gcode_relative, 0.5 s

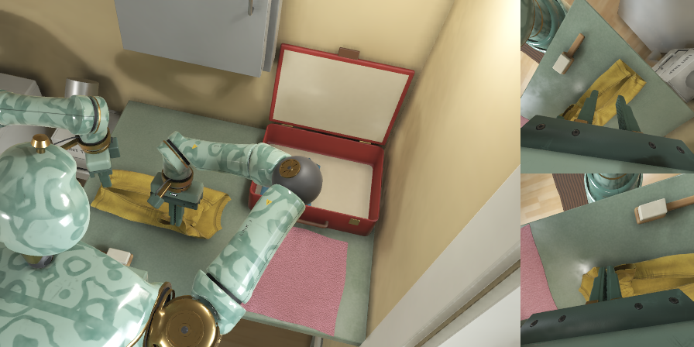R 392 -92 89, -24 -1 -97, -1 100 0, 3. L 417 87 162, 0 0 -100, 86 50 0, 33. Base. Camera -136 -354 1114, 57 8 -81, 25 -96 8

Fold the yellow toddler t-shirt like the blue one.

T1 G91 G1 X32.4 Y-2.8 Z-14.0 A-0.2 B3.8 C-1.0 S1.7
